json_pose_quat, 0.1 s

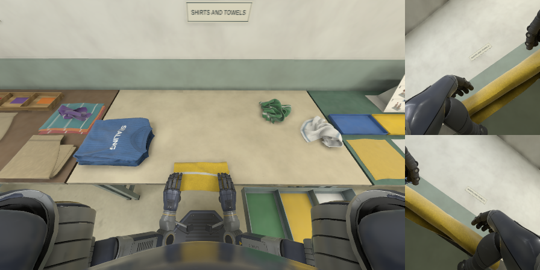R 311 -92 798, 87 10 -48, 47 5 88, 83, tips 15 -2 125, 21 95 126, 4 95 125, -13 96 121, -27 94 107. L 313 117 798, 87 -11 -47, -47 5 -88, 83, tips 15 2 125, 21 -96 125, 4 -96 125, -13 -96 121, -28 -96 107. Base. Head 0 54. Camera 103 0 1514, 58 0 -81, 0 -100 0
{"right": {"position": [0.311, -0.092, 0.798], "rotation": [0.341, 0.573, 0.640, 0.382], "gripper": 0.083, "thumb": [0.015, -0.002, 0.125], "index": [0.021, 0.095, 0.126], "middle": [0.004, 0.095, 0.125], "ring": [-0.013, 0.096, 0.121], "little": [-0.027, 0.094, 0.107]}, "left": {"position": [0.313, 0.117, 0.798], "rotation": [0.339, -0.570, 0.641, -0.385], "gripper": 0.083, "thumb": [0.015, 0.002, 0.125], "index": [0.021, -0.096, 0.125], "middle": [0.004, -0.096, 0.125], "ring": [-0.013, -0.096, 0.121], "little": [-0.028, -0.096, 0.107]}, "base": [0.000, 0.000, 0.000], "head": [0.000, 0.950]}

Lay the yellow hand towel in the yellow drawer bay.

{"right": {"position": [0.308, -0.092, 0.800], "rotation": [0.342, 0.574, 0.639, 0.381], "gripper": 0.065, "thumb": [0.015, 0.009, 0.125], "index": [0.021, 0.084, 0.126], "middle": [0.004, 0.083, 0.125], "ring": [-0.013, 0.084, 0.121], "little": [-0.027, 0.081, 0.109]}, "left": {"position": [0.308, 0.117, 0.800], "gripper": 0.064, "thumb": [0.015, -0.009, 0.125], "index": [0.021, -0.084, 0.125], "middle": [0.004, -0.084, 0.125], "ring": [-0.013, -0.083, 0.121], "little": [-0.027, -0.084, 0.109]}, "head": [0.002, 0.950]}
